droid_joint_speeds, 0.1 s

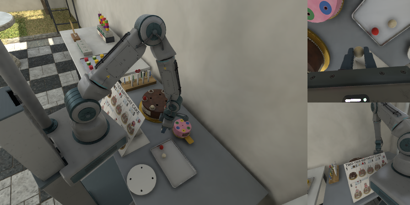R joints 13 45 -20 124 41 27 -12, 387 -178 120, -9 11 -99, -82 -57 1, 23. Torso joints 609. Base. Camera -86 -489 882, 54 46 -70, 69 -72 6

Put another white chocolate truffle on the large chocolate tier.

[-0.71, -0.10, -0.13, -0.11, 0.15, 0.23, 0.35, 0.81, -0.009, 0.000, 0.000, 0.00]
